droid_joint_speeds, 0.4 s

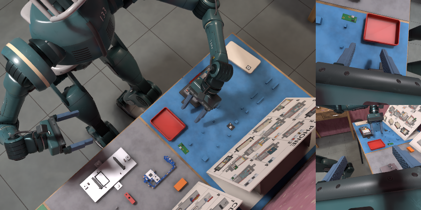R joints -13 33 43 139 -66 89 -49, 287 -232 201, 35 88 -32, 94 -30 18, 110. L joints 57 37 -57 91 -85 77 -53, 482 84 55, -8 -62 -78, -99 11 1, 60. Torso joints 330. Base. Camera 791 -321 1400, -29 24 -93, 73 68 -5

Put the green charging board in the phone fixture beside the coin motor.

[0.00, 0.00, 0.00, 0.00, 0.00, 0.00, 0.00, 0.00, 0.18, -0.63, -0.09, -0.68, -0.05, -0.07, -0.16, 0.46, 0.000, 0.000, 0.000, 0.000]
